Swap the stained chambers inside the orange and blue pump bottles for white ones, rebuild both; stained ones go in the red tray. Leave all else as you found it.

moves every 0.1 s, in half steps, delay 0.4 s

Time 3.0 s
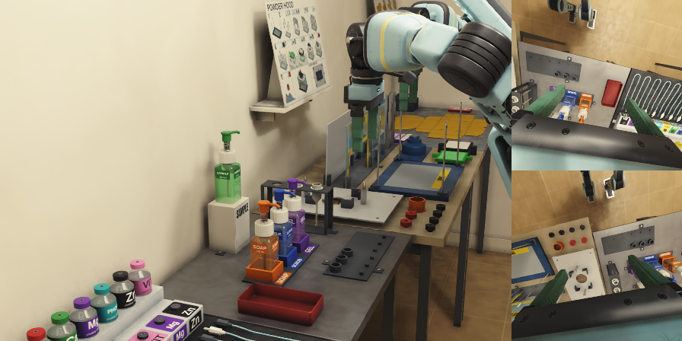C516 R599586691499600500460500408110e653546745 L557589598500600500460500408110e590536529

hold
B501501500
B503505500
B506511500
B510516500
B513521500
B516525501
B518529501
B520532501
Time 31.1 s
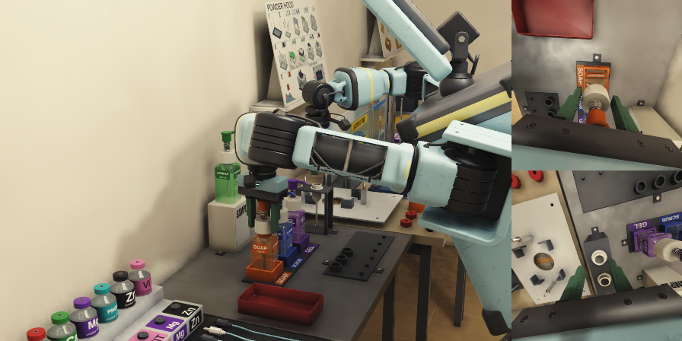C516 R541634705500600500460500408043e615575727 L503647628500600501422499563053e509574552

L500500500502606501500
L500498500500606500500e499508502
L500498500499606502500
L500500500501598503500
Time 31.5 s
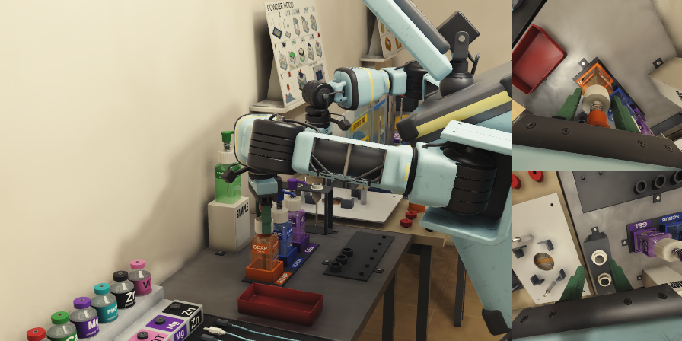C516 R541634705500600500460500408043e615575727 L503647627501600500489500599053e509577552

L500502500500558500500e499506497
L498502499500520500500
L500500500
L500500500500500500479
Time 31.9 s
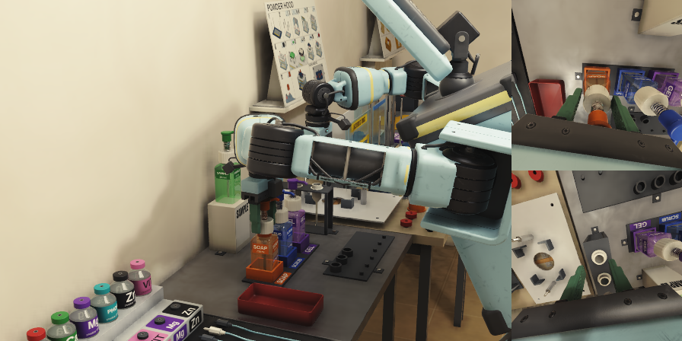C516 R541634705500600500460500408043e615575727 L503647627500600500562500578053e509579551

hold
hold
hold
L500500500500490500500
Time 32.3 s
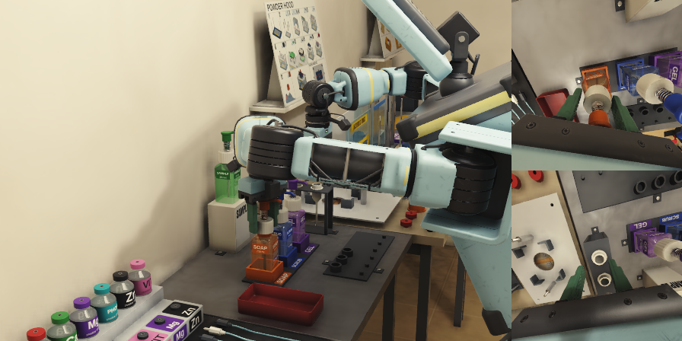C516 R541634705500600500460500408043e615575727 L503647627500600500575500567053e509580551

L500500500501450498500e501492503
L500500500501408498500
L502498501501390498500
L502498501500388500500e502488501
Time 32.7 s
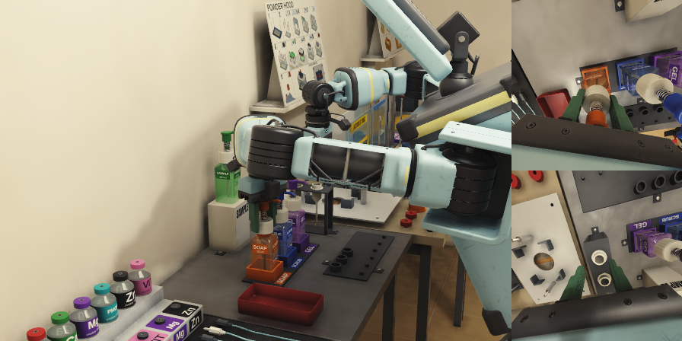C516 R541634705500600500460500408043e615575727 L503647627500600500574500567043e509580551

L501498503501388498500
L501498503501386498500e502490501
L501498503501388498500
L501498503503386499500e503484499
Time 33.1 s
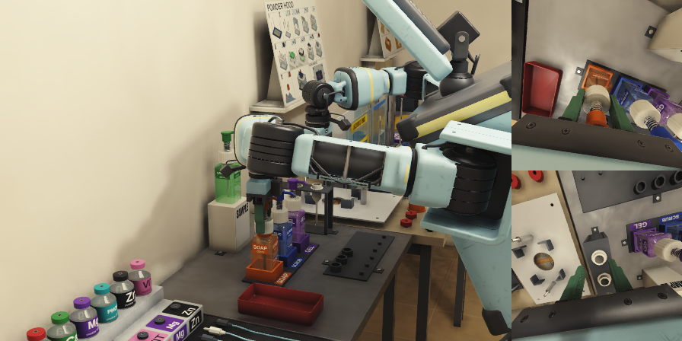C516 R541634705500600500460500408043e615575727 L503647627500600500518500598043e509578551

L501498503503388499500
L499498502503386499500e503484499
L499500502501386498500
L499498502501388498500e504482502
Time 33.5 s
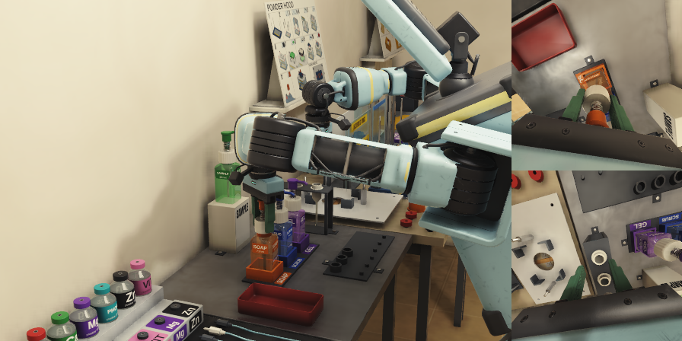C516 R541634705500600500460500408043e615575727 L503647627500600499440501580043e509576552

L499500502500388500500
L499500502500386500500
L500498500502386501500e505480503
L498498499502386501500
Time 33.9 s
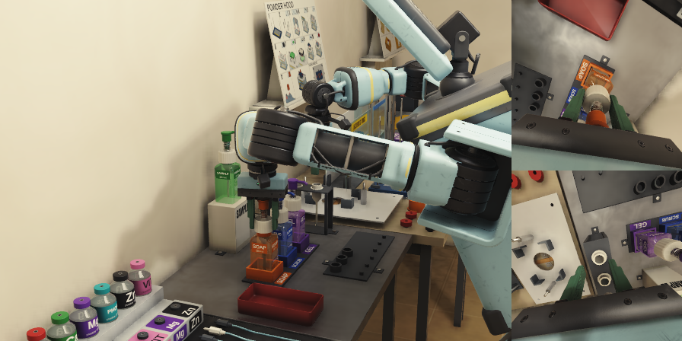C516 R541634705500600500460500408043e615575727 L503647627500600500400500510043e510573553

L497500501500388500500e508478506
L497502501500388500500
L499498502499386502500
L500498500499388502500e511476510
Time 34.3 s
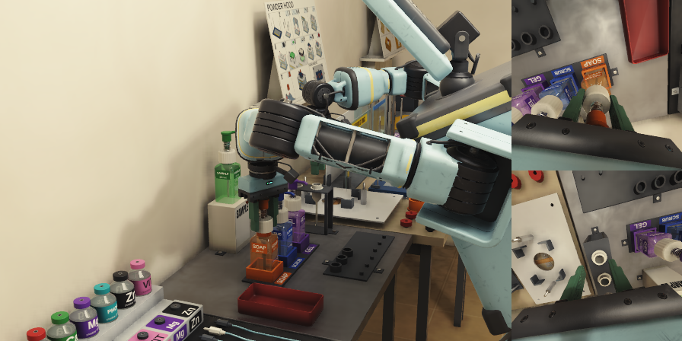C516 R541634705500600500460500408043e615575727 L503646627500600500427500432043e511569554

L498500499500388500500
L498500499500386500500e513474511
L500500500500386500500
L500500500498388499500
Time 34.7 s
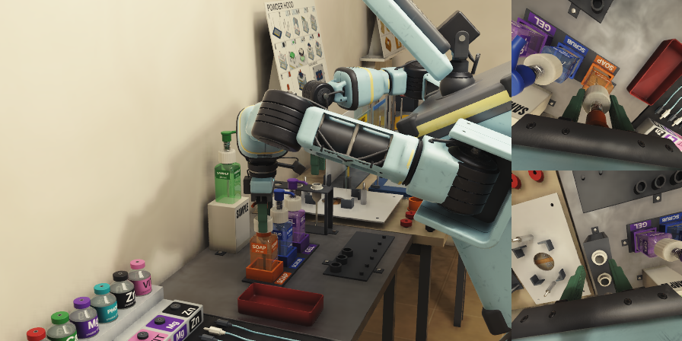C516 R541634705500600500460500408043e615575727 L503646628500600499500499400043e512566555

L500500500498388499500e514478516
L500498500500398500500
L500498500500438500500
hold
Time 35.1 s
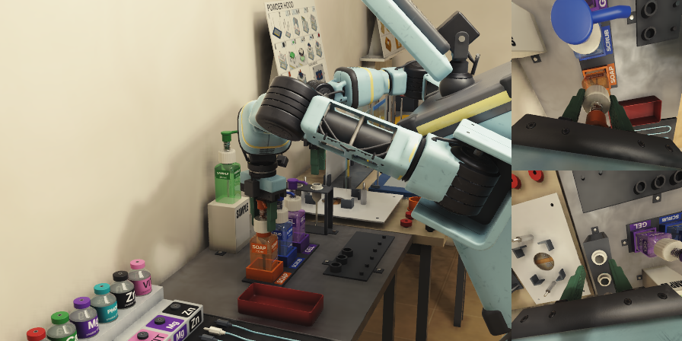C516 R542634705500600500460500408043e615575727 L503646627500600500574500433043e515561557

hold
hold
L500490500500516500500
L501476498500532500500
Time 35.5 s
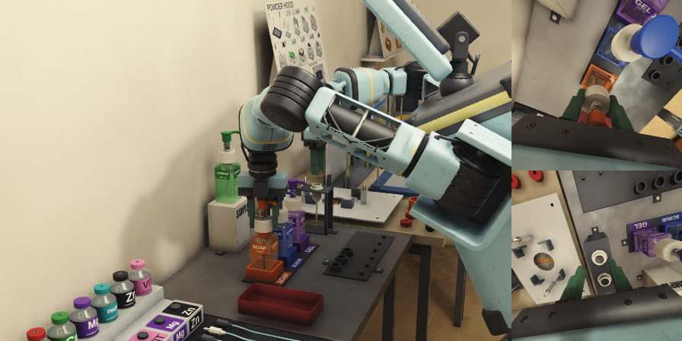C516 R542634705500600500460500408043e615575727 L503646627500600500599500485043e517557560

L503456499500540500500
L509446500500540500500
L539458497500538500500e511470487
L575484493500538500500e513468491
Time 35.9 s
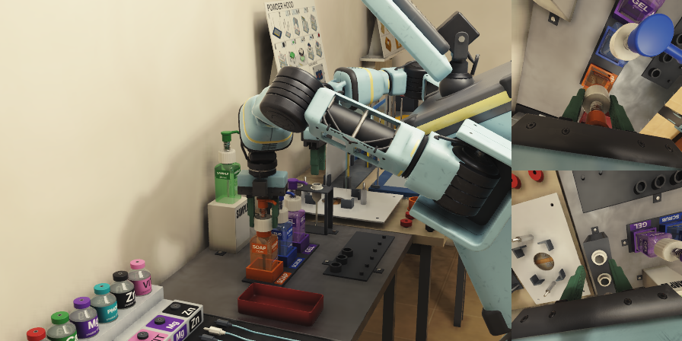C516 R541634705500600500460500408043e615575727 L503645627500600500598500478043e517557559

L595506493500540500500e512478499
L597518497500540500500e509488509
L593530506500538500500e510498525
L587540514500538500500e510508538
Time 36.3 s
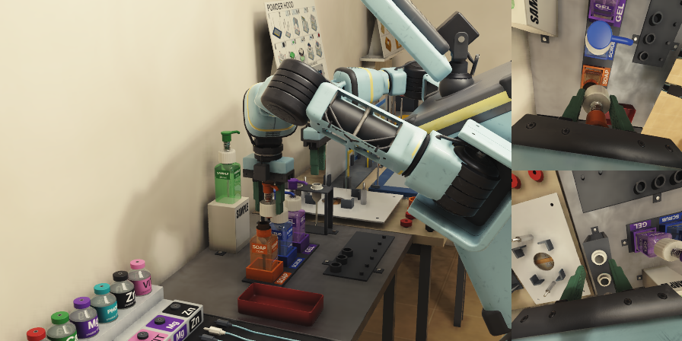C516 R541634705500600500460500408043e615575727 L508636627500600500587500451043e518553556

L578546518501538498500e509518545
L565540521501538498500
L544530515500538500500
L527518509500536500500
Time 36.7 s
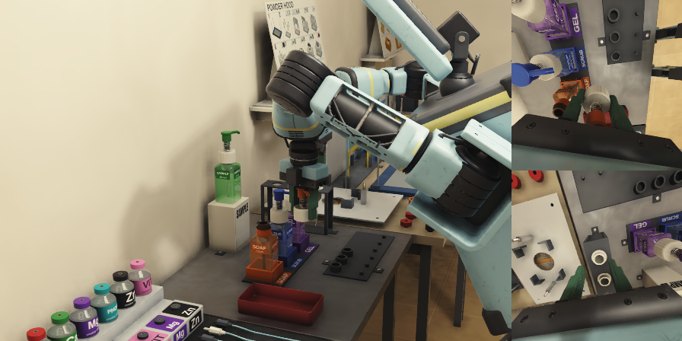C516 R541634705500600500460500408043e615575727 L529641627499600500569500428043e520549558

L513508504500522500500
L504502500500508500500
L500500500
hold
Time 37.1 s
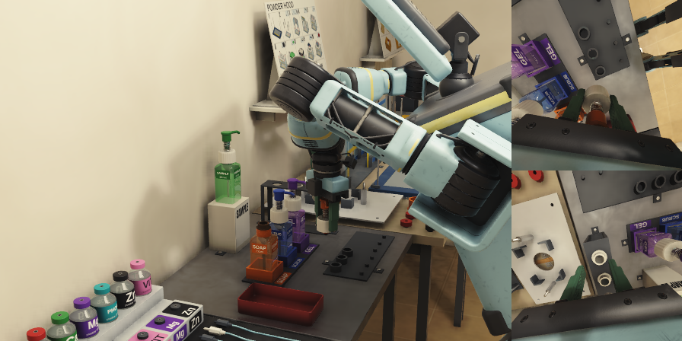C516 R542634705500600500460500408043e615575727 L541648631500600500546500411043e522553567

L500502500
L504512502
L510526503
L519550507
L525570508e507534539
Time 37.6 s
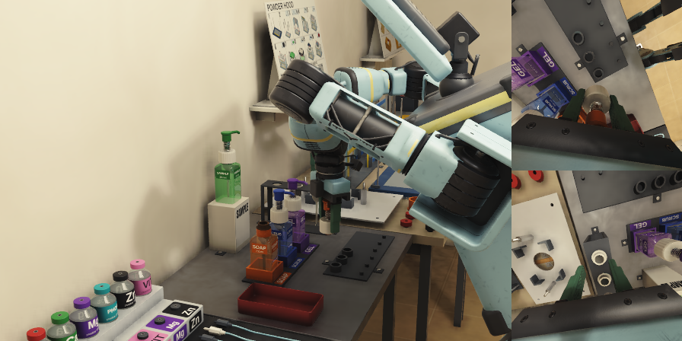C516 R541634705500600500460500408043e615575727 L542649631500600500539500408043e522555568

L517574506e508534538
L507566504
L502554501
L501544498
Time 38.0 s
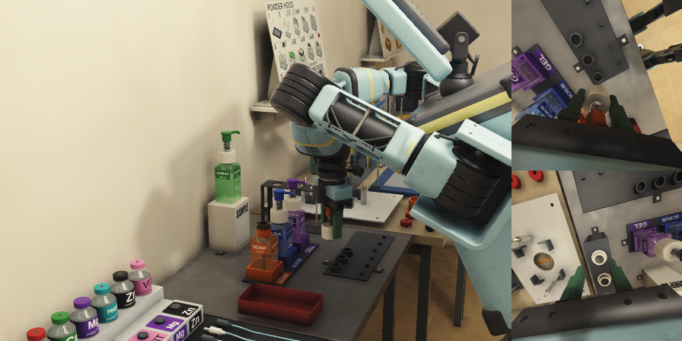C516 R541634705500600500460500408043e615575727 L544655632500600499540500408043e522558571

L500534500
L500526500
L500514500
hold
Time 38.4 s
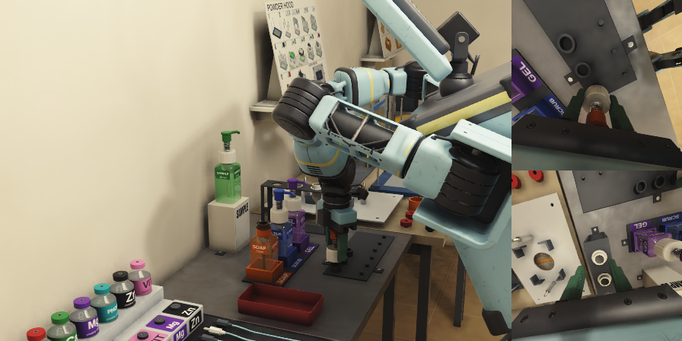C516 R541634705500600500460500408043e615575727 L547669633500600499540500408043e523566578

L500500500
hold
L500500500500500500511
hold
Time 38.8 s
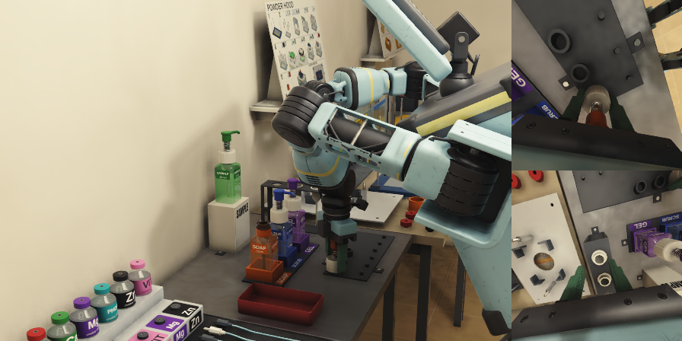C516 R541634705500600500460500408043e615575727 L546675633500600500540500408043e523569579

hold
hold
L500498500
L500488500
L500472500
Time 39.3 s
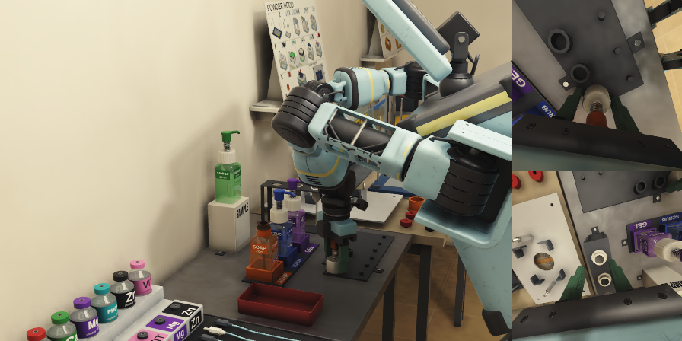C516 R541634705500600500460500408043e615575727 L546675633500600500540500408054e523570579

L500446500e500464482
L500424500e504448478
L496408498499502502500e503442468
L492404498500506504500e505444467
L477420497499514511500e508448470
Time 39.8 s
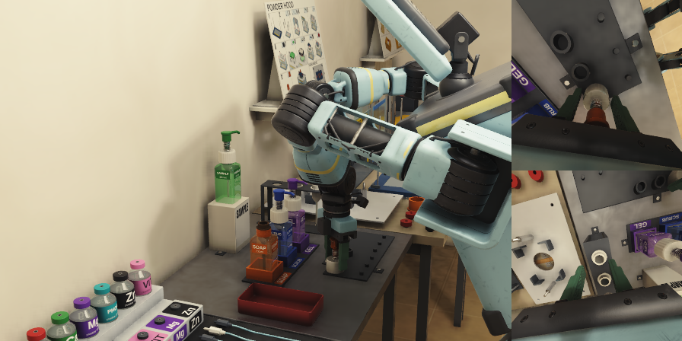C516 R541634705500600500460500408043e615575727 L547672633499600500540500408054e523568578

L462444495500524518500
L454460493499530520500
L453462492500530522500
L452464494500530522500
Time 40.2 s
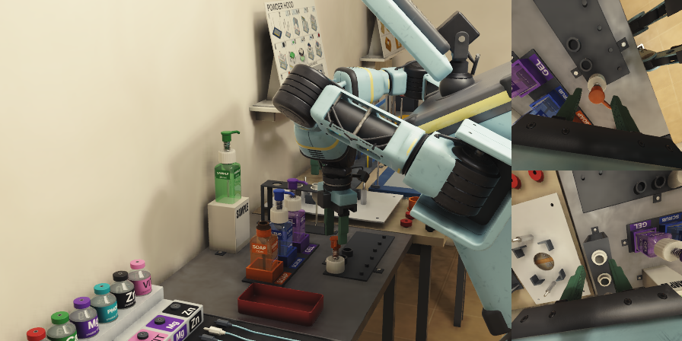C516 R542634705500600500460500408043e615575727 L546654632498600500538501407054e524556572

L452468494500528522500
L450472493500528522500e495486473
L448476492500530522496e486498469
L445482493500530522500e478510467
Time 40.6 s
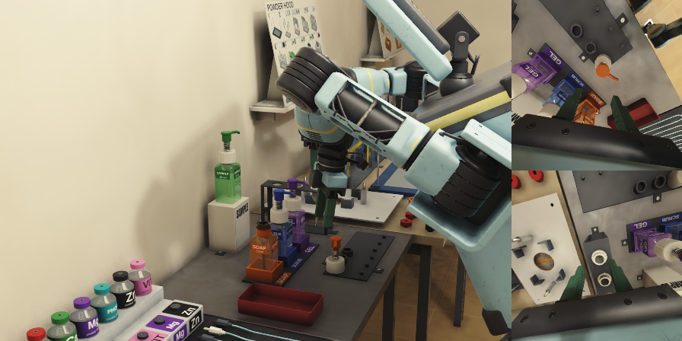C516 R541634705500600500460500408043e615575727 L537643631484599502518505402054e525548567

L441488493500530522497e475518465
L439494492500528522500
L437498491500528522497
L443498494501526521500e483510467
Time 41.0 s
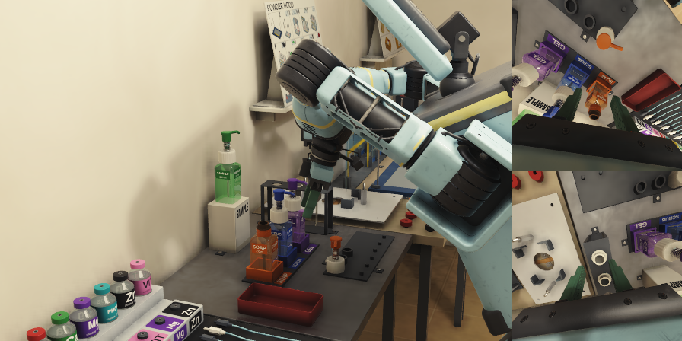C516 R542634705500600500460500408043e615575727 L526637630469595507496506400049e524545562

L447500494502524519500e477524466
L461502494502518514500e482520473
L478502496500510509500
L491500500
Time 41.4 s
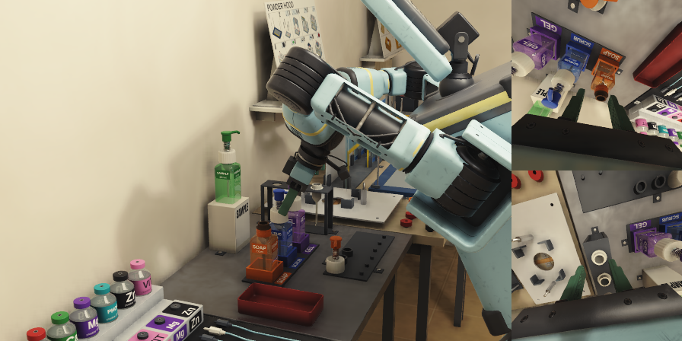C516 R541634705500600500460500408043e615575727 L513635628456589515473503404043e520548555

hold
L500500500500500500500
hold
R500502500500500500497 L500500500500500500497
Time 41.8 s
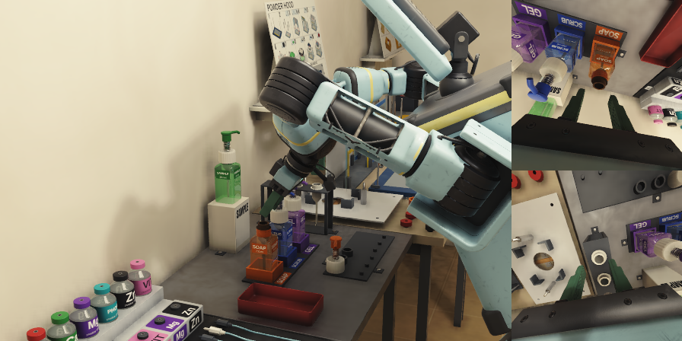C516 R541634705500600500460500408043e615575727 L505636627450584522460500408043e517551549

R498508499 L497502501501500503500
R499520497500500500493 L497506501504500506496
R496536494 L496514500507500512500
R496546494 L491518500508500520496
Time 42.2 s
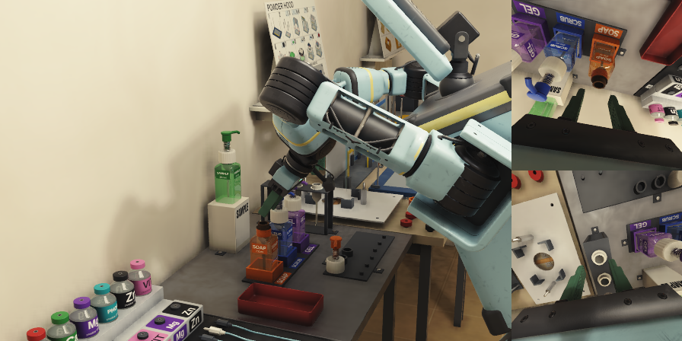C516 R541634705500600500460500408043e615575727 L504635627449583522460500408043e517551549

R497540496 L490524502509500522500
R498528499 L489526504510500521500
R500512500 L492524503507500512500
L495520502504500506500e498512513
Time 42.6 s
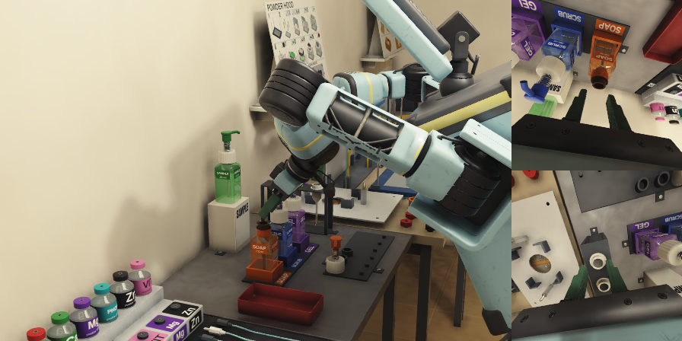C516 R541640704500600500460500408034e614577727 L503637627444579525460500408032e517552550

L497512501
R500500500 L499504502
hold
R500500500500500500488 L500500500500500500489
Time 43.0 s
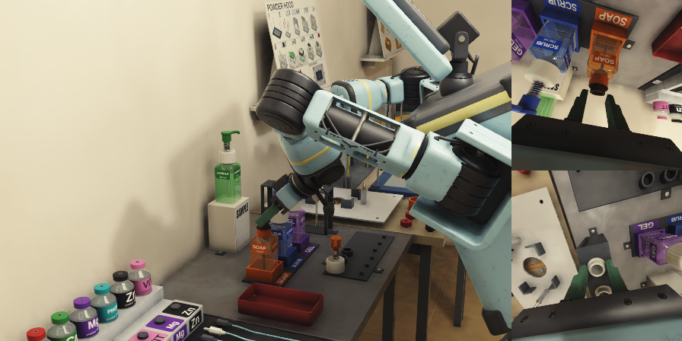C516 R541645704500600500460500408034e613579727 L501642627435570529460500408032e515557553

hold
hold
hold
hold
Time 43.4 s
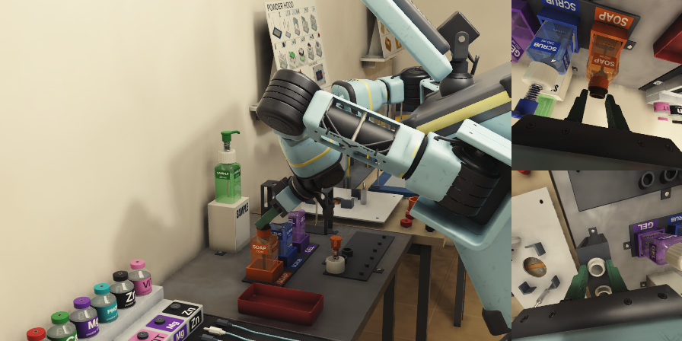C516 R541645704500600500460500408032e614579727 L501643628434570529460500408031e515557555

hold
R500488500 L500488500
R500470500 L500474500
R498444499 L500450500
R500422500e503466495 L500430500e508468470
R500402500e504456493 L498412499e506470461
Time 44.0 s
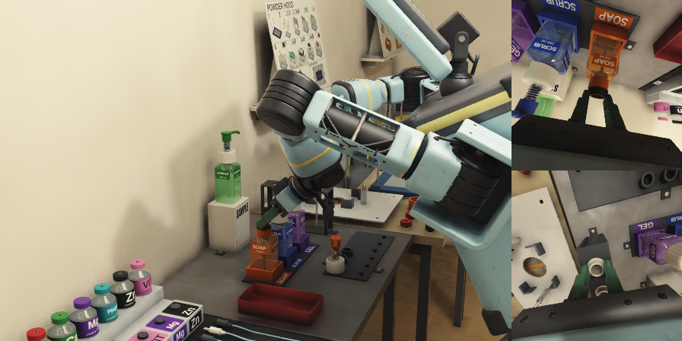C516 R541645704500600500460500408026e614579727 L501643628434570529460500408026e515557555

R499394497e500458491 L499406497e512462461
R496396494e493460488 L500406500e511468463
R492400485e486458484 L499412497498500499500e505482462
R477414460e468458475 L493440479493500488500e499492453
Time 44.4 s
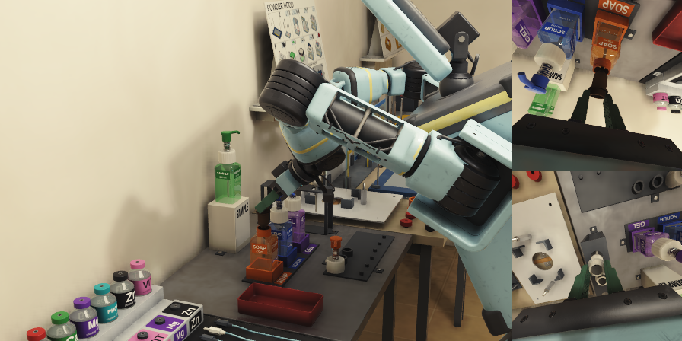C516 R541631704500600500460500408026e614575727 L501631628434570529460500408026e517552551

R464434433e450460466 L489472459489500477500e497496447
R455448415e438464458 L487502449486500469500e492508445
R454454413e436466453 L486518446486500466500e489516450
R454464413e437472451 L490528448485500468500
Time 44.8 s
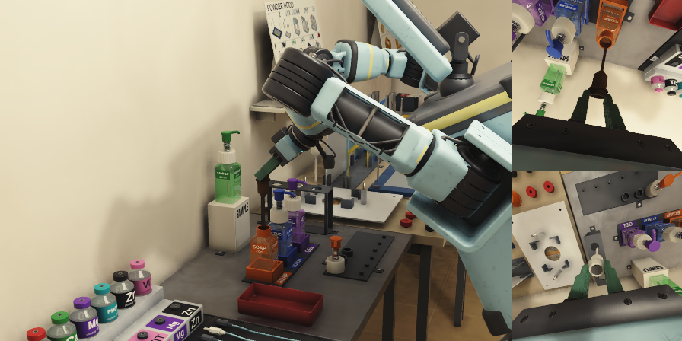C516 R540609701500600500460500408026e613566724 L501612627435571528460500408026e518546542

R453474410e435474446 L492532449486500469500
R451486404e435480441 L494538450485500468500
R450494402e435486437 L495544451486500466500
R450502404e439490434 L496552454486500466500
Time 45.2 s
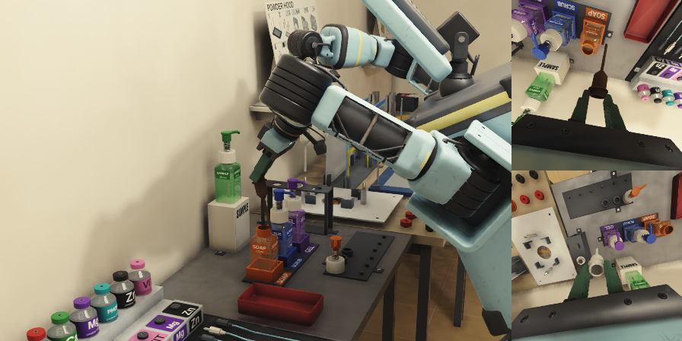C516 R530598684500600500460500408026e601558716 L499613616454586520460500408026e517548531

R451500404 L497556456485500468500
R451502404 L499560457485500468500
R453508405 L501562458485500468500
R455526411 L501558458485500468500
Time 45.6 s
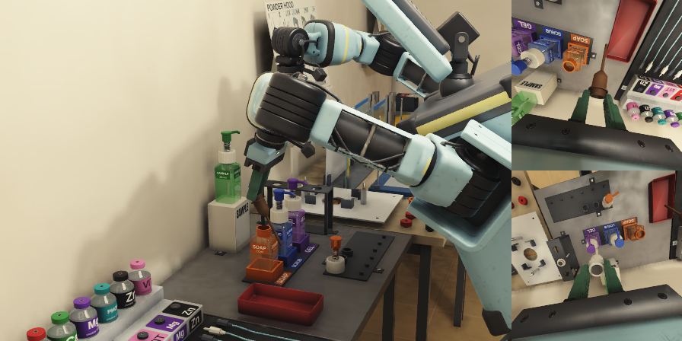C516 R520595663500600500460500408026e587553703 L498622605476597511460500409026e514554524

R459546420 L501556458486500469500
R468564435 L499554462487500471500e490534502
R477568451 L499548466488500474500
R486556469 L501534476490500479500
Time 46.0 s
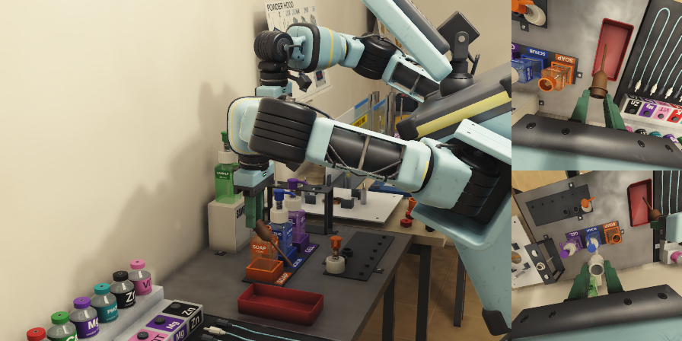C516 R510596642500600500460500408026e575553687 L498634596501600500460500409026e511563522

R492536480 L502522483493500488500
R495514491
hold
hold
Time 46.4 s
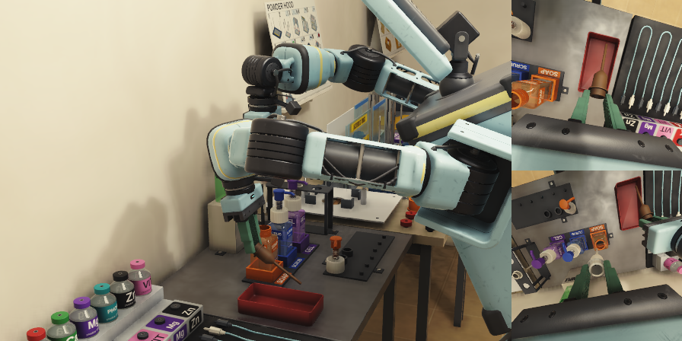C516 R504609629500600500460500408026e566559675 L498645588522597491460500408026e509571522

hold
R501512498 L500510500500500496500
R501530498e497506501 L500524500497500492500
R498560499 L501546498494500486500
R498582499 L501562498490500479500
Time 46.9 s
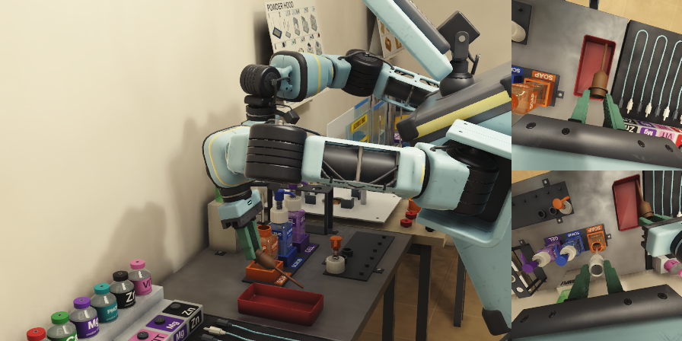C516 R503613628500600500460500408026e565562674 L498647587525596489460500408026e508573522

R500590500 L499576497489498477500
R500582500 L501578498490498475500e494558548
R500568500 L501566498491500478500
R501556498 L501550498493500483500
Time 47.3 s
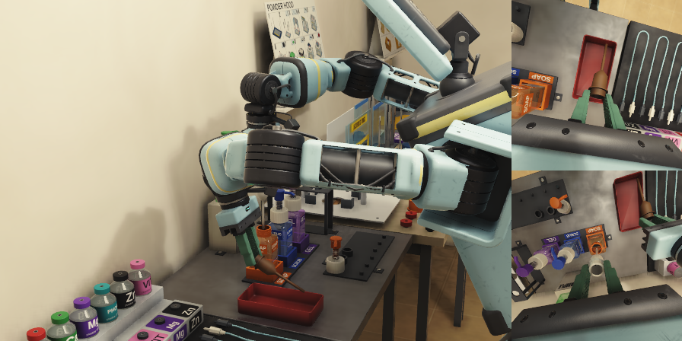C516 R503619627500600500460500408026e564564674 L498652586531594487460500409026e507577525

R500540500 L500536500495500488500
R502536501 L501528498495500493500
R500520500 L502514501
R500506500500500500510 L500504500501500498510
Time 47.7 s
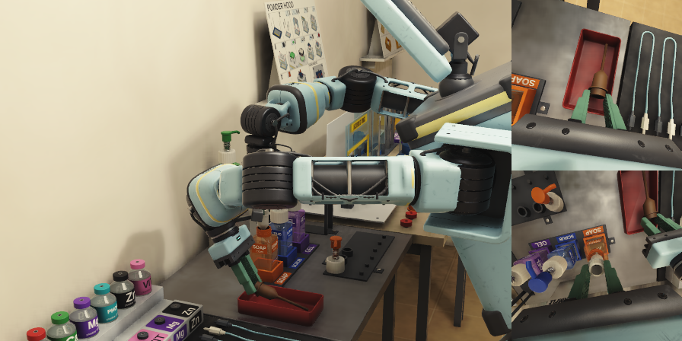C516 R503637627500600500460500408026e562573676 L498667586547586480460500408026e506589534

L500500500501500498505
L500500500500500500500
hold
hold
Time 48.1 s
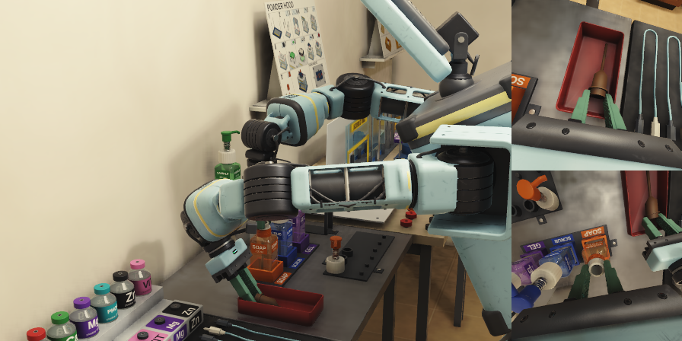C516 R503644627500600500460500408026e561577676 L498673586552582477461500408026e506595539

R500498500
hold
hold
hold
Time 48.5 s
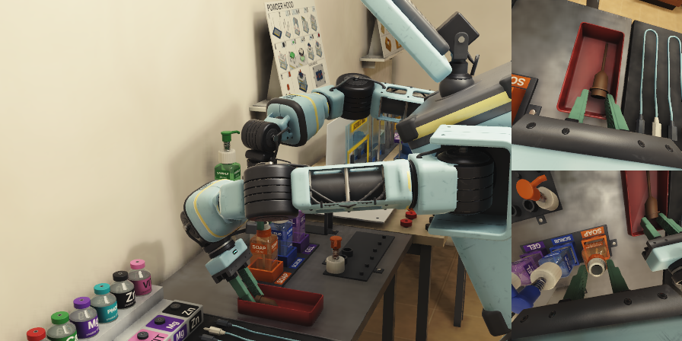C516 R503644627500600500460500408036e561577676 L498673586553582477460500408031e506595539

R500488500 L498488499501500503500
R500474500 L497472501503500508500
R500448500e505468498 L496444504506500514500
R501428503 L498426508508498520505
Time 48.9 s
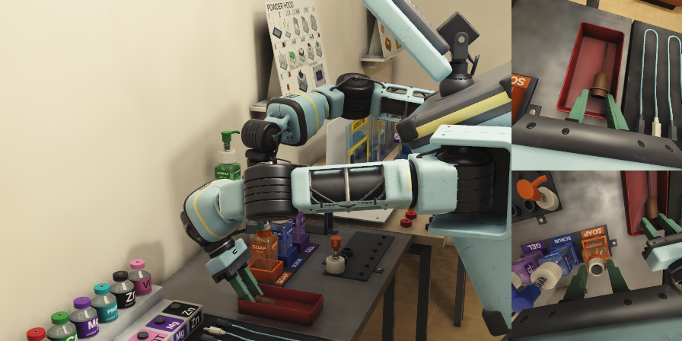C516 R503644627500600500460500408036e561577676 L498673586553582477460500408031e506595539

R504410511 L517424515508490524500e503428459
R508414524 L543438521507480526509
R518440554 L560456528505474525500
R527474580 L568470529503472521506
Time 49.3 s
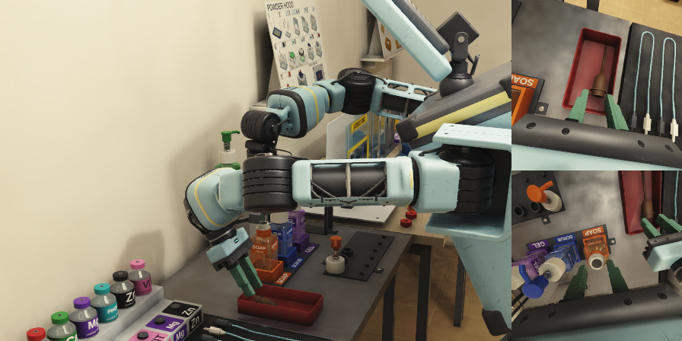C516 R503636627500600500460500408036e562574676 L498665587546586480461500408031e506590535

R533494596e545486576 L574478530504470520500
R533500599e548492575 L573480532504468520505
R535500596e549498571 L571482533502468519500
R534502597 L571482537503468517504
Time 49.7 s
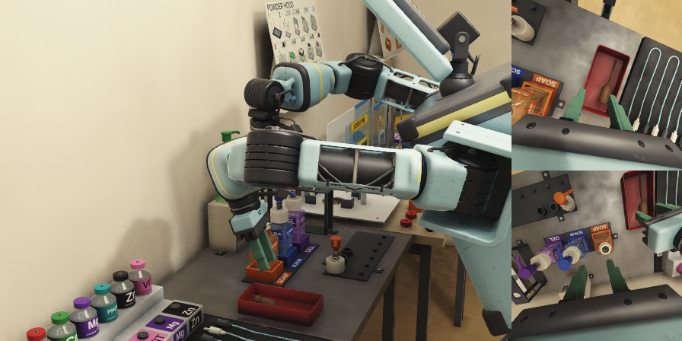C516 R506621635500600500460500408036e566565680 L507653591531595490475498403046e507576527

R534504597 L566488546501468516500
R533504599 L560492554502466514503e514460567
R534502597 L553496564501464512500e516470581
R534500597 L548500570498462508500e518478589
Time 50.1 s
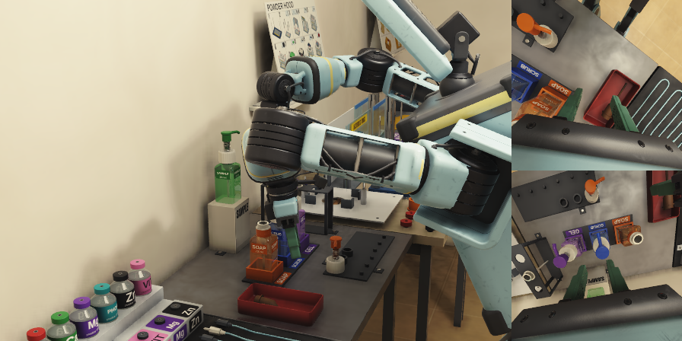C516 R513620656500600500460500408036e576563697 L522649598518598497498498400056e509568527

R533504596 L545504576496462507500
R530510597500500500503 L543506579496464507505
R525528593 L541508576499466506500
R520544586500500500504e538522528 L533506568499470506500
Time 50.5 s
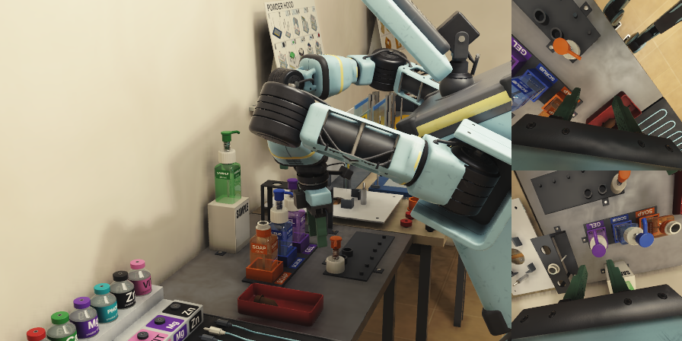C516 R520621677500600500460500408036e588565710 L535648611507600501523499403059e511560540

R511556572 L523504549500478504500
R503556557 L514502529499486502500
R500544540 L507502512
R501528525
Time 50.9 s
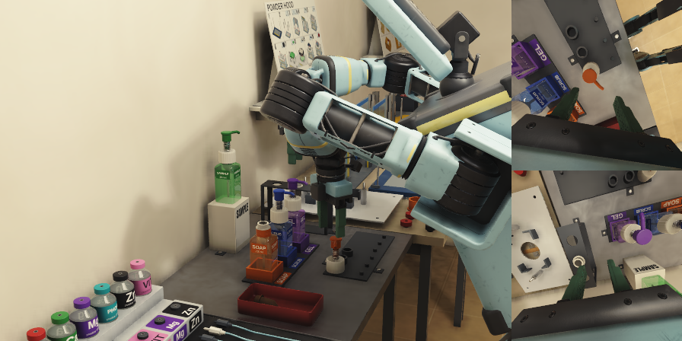C516 R526625698500600499460499408043e599569719 L544649627502600500547499412064e517558561

R502512510
hold
hold
hold
